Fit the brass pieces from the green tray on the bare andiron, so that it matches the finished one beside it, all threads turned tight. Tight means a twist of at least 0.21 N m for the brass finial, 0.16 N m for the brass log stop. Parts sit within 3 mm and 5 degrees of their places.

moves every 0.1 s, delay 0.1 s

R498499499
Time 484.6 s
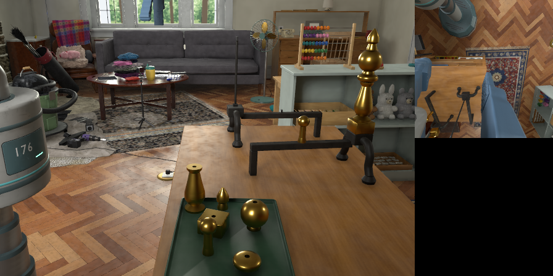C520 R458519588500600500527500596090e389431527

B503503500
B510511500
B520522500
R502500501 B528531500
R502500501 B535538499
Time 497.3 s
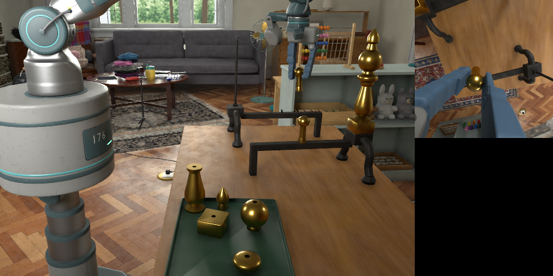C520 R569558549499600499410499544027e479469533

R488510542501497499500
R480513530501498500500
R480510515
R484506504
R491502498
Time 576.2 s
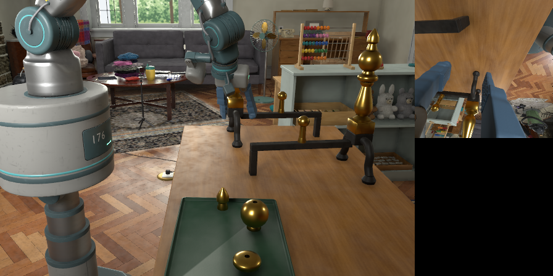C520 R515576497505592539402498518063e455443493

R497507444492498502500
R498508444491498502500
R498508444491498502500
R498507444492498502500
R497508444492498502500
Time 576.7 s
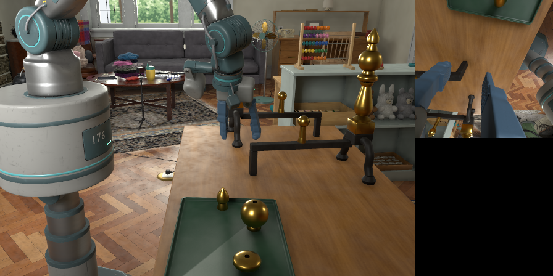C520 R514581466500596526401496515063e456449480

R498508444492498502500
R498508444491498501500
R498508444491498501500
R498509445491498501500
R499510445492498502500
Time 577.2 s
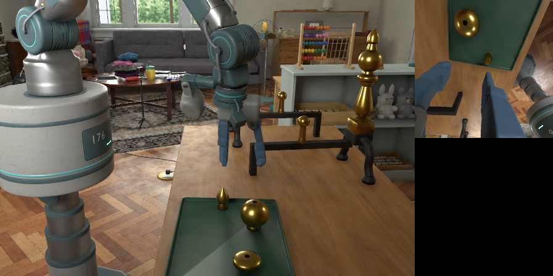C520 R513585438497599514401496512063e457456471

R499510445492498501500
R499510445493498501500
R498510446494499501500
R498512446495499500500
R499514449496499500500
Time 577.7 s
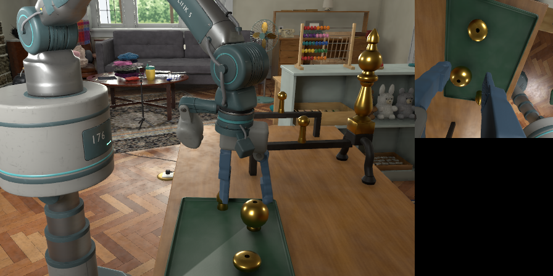C520 R513592405495600503401494509063e458473455

R499516453497499500500
R499515464
R500513479498500500500
R501508492
R500503498
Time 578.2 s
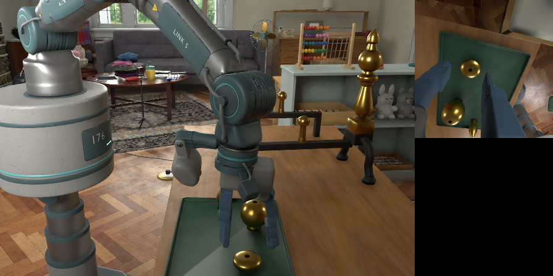C520 R513600388494600501401494508063e458487447

R499499500499500499500
hold
hold
R500499502
hold
hold
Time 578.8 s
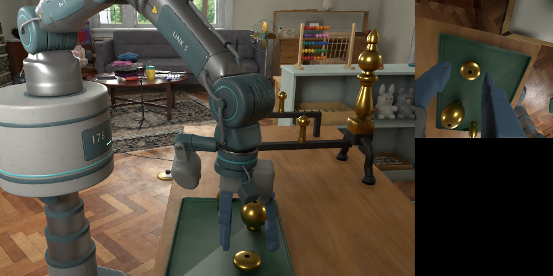C520 R513600388495600500401495508063e458488447

hold
hold
hold
R500498502
R500498503
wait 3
R499507501
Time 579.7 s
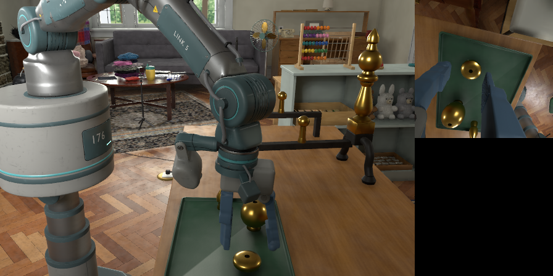C520 R513600388495600500400495508063e458488447

R499515502
R500519502
R501516501
R501513501
R502508501
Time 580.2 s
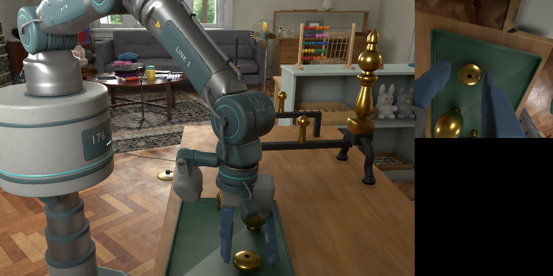C520 R513608388494600501401494508063e460493446

R501504502
hold
R499499501
hold
R499499501500500500460
R499499501500500500460
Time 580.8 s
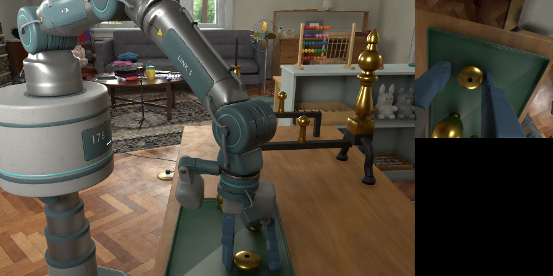C520 R514611388495600500400495508063e460496446

R499499501500500500460
R499499501500500500490
R499498501499500500490
R499491502499500500490
R499483505500500500500
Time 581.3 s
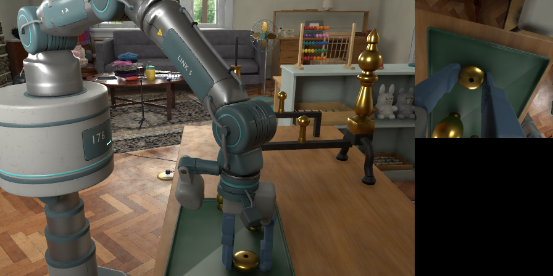C520 R514611388495600500400495508047e460496446

R500472514
R501465525
R501462535
R501463542
R501465545
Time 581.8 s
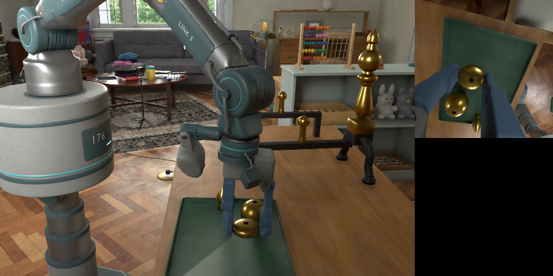C520 R514597398495600500400495508047e459479452

R501466546
R501467546
R501468547
R501469548
R501470549501499500500
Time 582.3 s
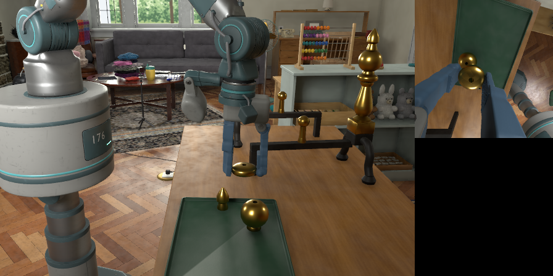C520 R515578425495600499400495508047e455454472

R502471549
R502471549
R502471549
R501472550
R501473550
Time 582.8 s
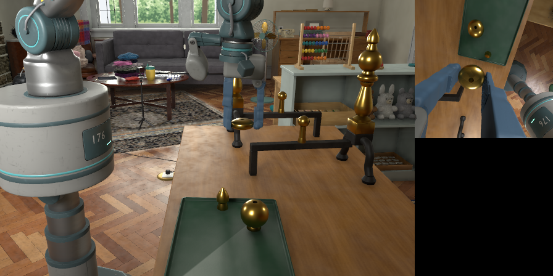C520 R515563451495600499400495507047e449440488

R501473550501499500500
R502473550
R502473551
R501474551
R502475550
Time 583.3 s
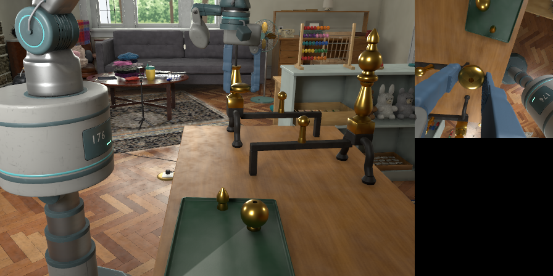C520 R516550476495600499400495507047e443432500

R502476551
R502476551501499501500
R501476551
R501477551
R501478551
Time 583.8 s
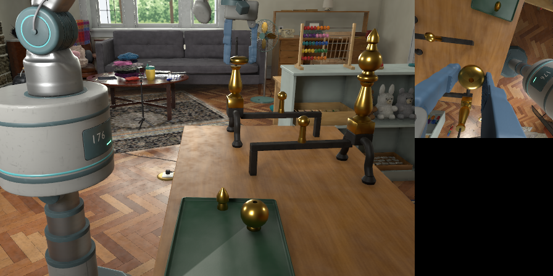C520 R517537506494600499400494506047e436427514

R501478551
R502479552
R502480552
R502482552
R501483552501499499500
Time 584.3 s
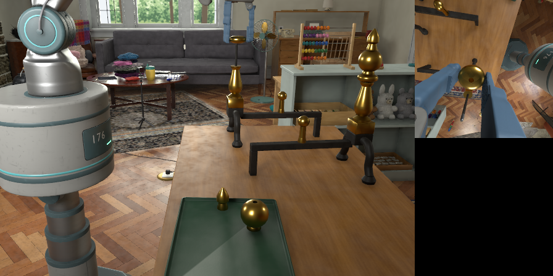C520 R517527531494600499400494506047e434426522

R501486550
R501490545501500500500
R501494532
R500497519
R499497508
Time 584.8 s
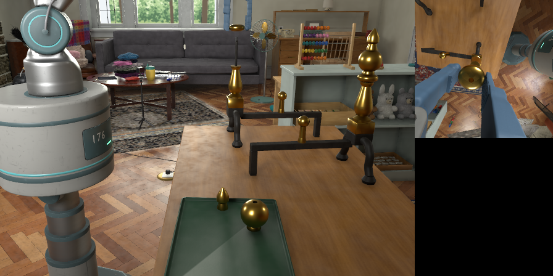C520 R518522557494600499400495505047e435427531

hold
hold
hold
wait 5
R498499498
R498499497
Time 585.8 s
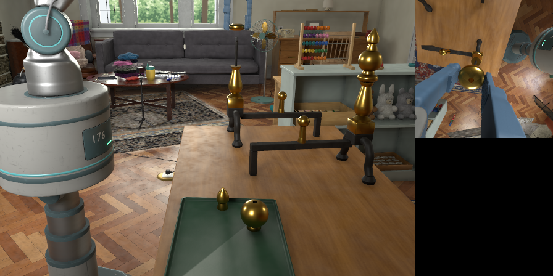C520 R518521558495600500400495505047e435427531

R498498498
hold
hold
R499504499
R500510499
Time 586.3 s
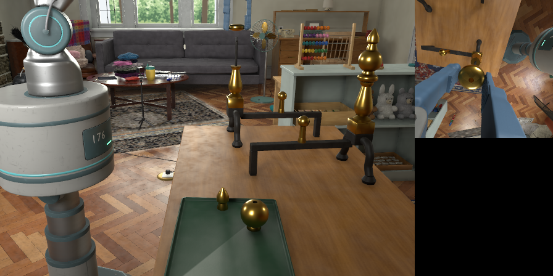C520 R518522558495600500400495505047e435427531

R500511499
R499509499
R498508499500500500500
R498507499
hold
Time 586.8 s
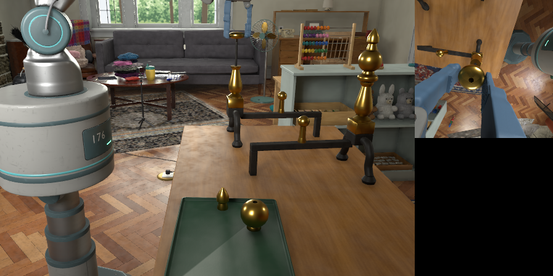C520 R518528558494600500400494505047e437428531

hold
hold
hold
R499507500
R499517500499500500500
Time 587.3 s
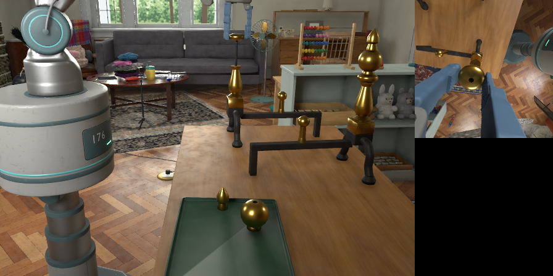C520 R518529558494600500400494505047e437429531

R499528499
R499534499
R499532499500500499500
R498525499
R498515500
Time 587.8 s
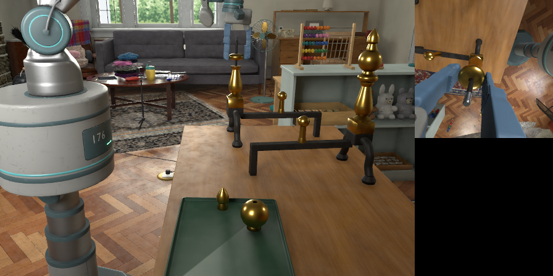C520 R518546558494600499400494505047e443432533

R498508499
R499502499
R499500499
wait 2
R499501499500500500523
hold
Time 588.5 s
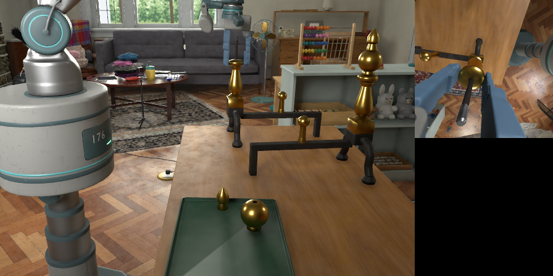C520 R518549558495600499400495505047e445433534

hold
hold
hold
hold
R498498498
R496497496
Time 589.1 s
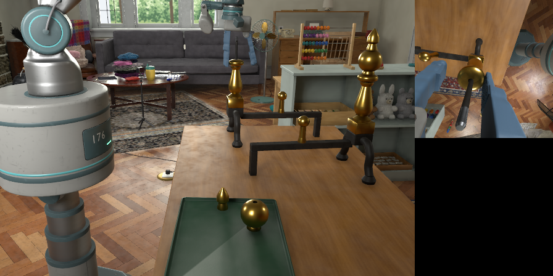C520 R518550558495600499400495505070e445434534

R495496492
R495496488
R497499478
R498502464
R498506454
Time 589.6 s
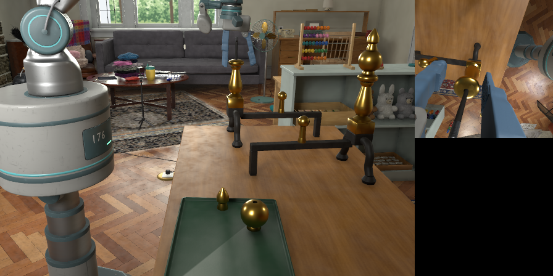C520 R517549550495600499400495505070e444432531

R497510450
R498513449
R499514448499501499500
R499514448
R498514448499501499500
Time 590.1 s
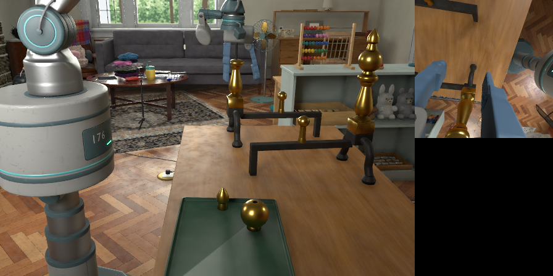C520 R517556522495600500400495506070e445432520

R498514448
R499515448500501499500
R499515448
R499514449499501499500
R499515449
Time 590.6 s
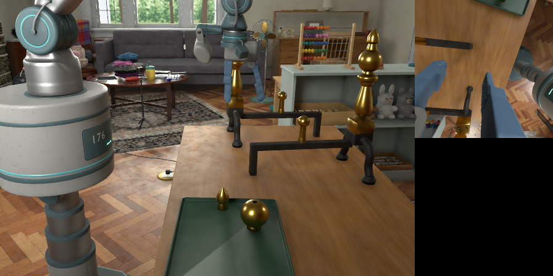C520 R517565494496600500400496507070e450435508

R500515449499501498500
R499515449
R499515449499501499500
R500516449499501499500
R500516449499501499500
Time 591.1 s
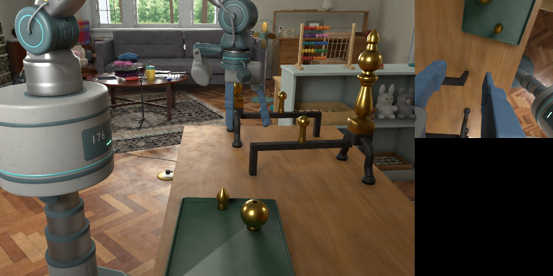C520 R518574466498600500400498509070e455442493

R499516449499501499500
R499516450
R500516450499501499500
R500516450
R500516453499500499500
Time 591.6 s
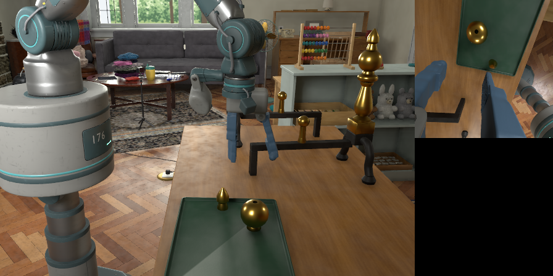C520 R518584438499600501401499510070e458453476

R500516457
R500514466
R499510478
R500505490
R500501497
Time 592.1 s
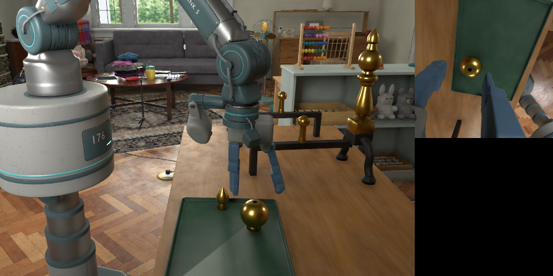C520 R518592418499600500401499510070e460466463

hold
hold
hold
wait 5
R500498503
hold
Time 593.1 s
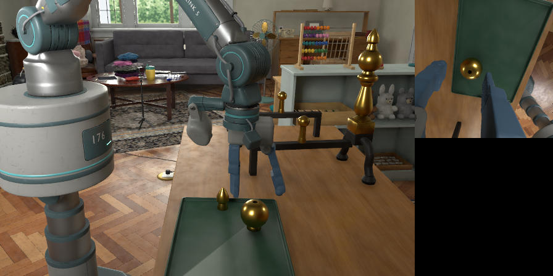C520 R519592418500600500401500510070e460466463

hold
hold
R499506501
R499515502
R499524502
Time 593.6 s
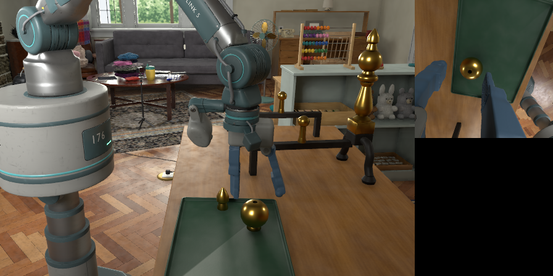C520 R519594419499600500401500510070e461467463

R500528501
R500524501
R501516501
R502510501
R502506501
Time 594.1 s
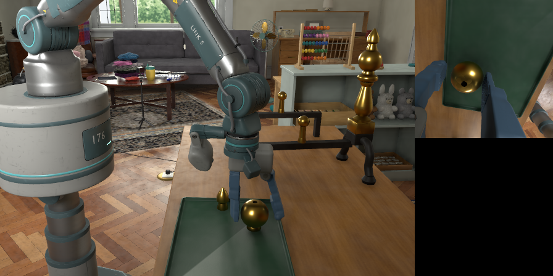C520 R519607419499600500401499510070e464476461

R500503501
hold
hold
hold
R500498501500500499460
R500499501500500499460
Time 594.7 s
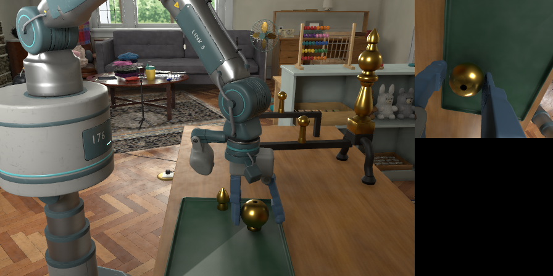C520 R520608419500600500401500510070e465477460

R499499501500500500460
R499499501500500500460
R499498501500500500490
R499498501499500500490
R499494502499500500490
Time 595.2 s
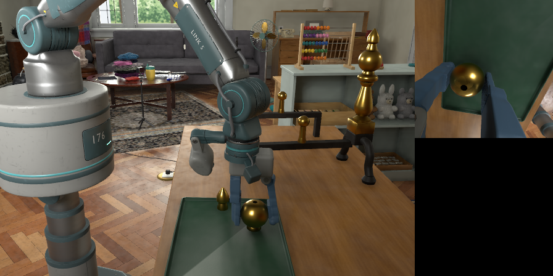C520 R520608419500600500401500510057e465477460

R499488504
R500479511
R500471522
R500466532
R500464539500499500500
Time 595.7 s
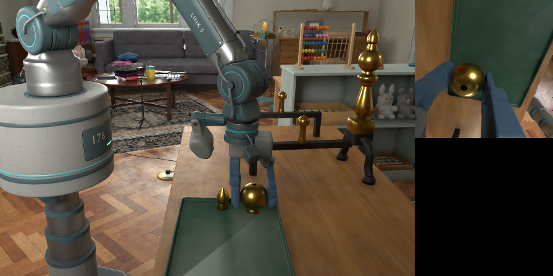C520 R520597427500600499401501510057e463466467

R499464542
R499465543501498500500
R499465544501498500500
R500465544501497500500
R500465545501497500500
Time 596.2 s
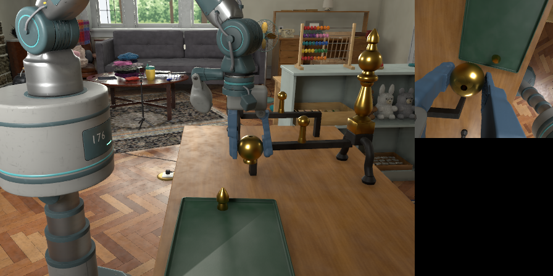C520 R519581448501600499400501507057e458452479

R499466545501497500500
R499466544500497500500
R499466544500497500500
R500467545501497500500
R499467545501497500500
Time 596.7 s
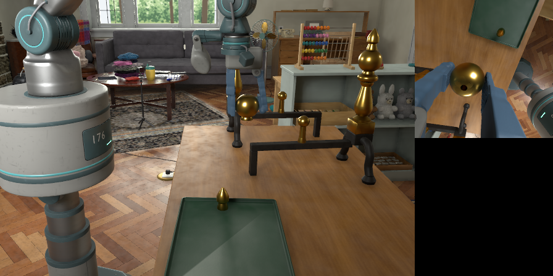C520 R519562474501600499400501501057e448436498

R499467545501497500500
R499468545501497500500
R500468546501497500500
R500468546500497500500
R499469546500497500500
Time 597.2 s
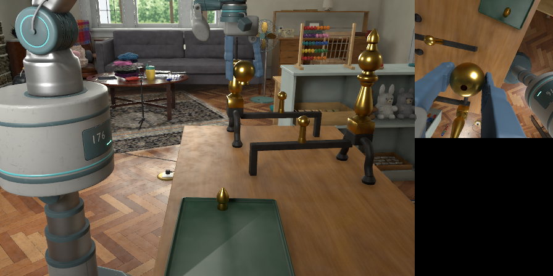C520 R518547496500600499400500496057e441430508

R499469546501497500500
R499470546501497500500
R500470546501497500500
R500471546
R499472547501498500500
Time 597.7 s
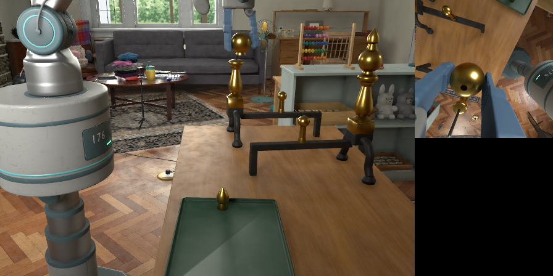C520 R518531522500600499400500491057e433425518

R499473548
R499475549501498499500
R499479547
R499484544501499500500
R499490536
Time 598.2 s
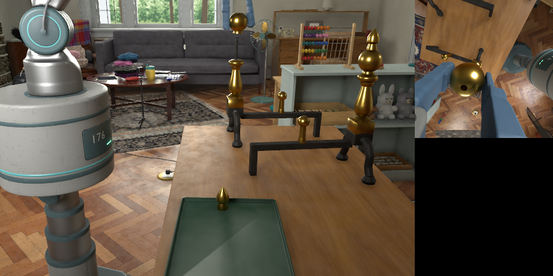C520 R517519550500600499401500488057e430424527

R500496525
R499499513
R499498504
hold
hold
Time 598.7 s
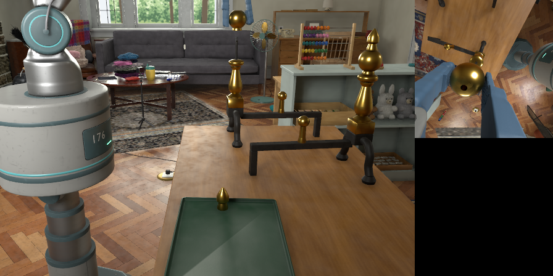C520 R517519557500600500401500488057e431425530

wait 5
R498498499
R498498498
R498498497500500499500
hold
hold
hold
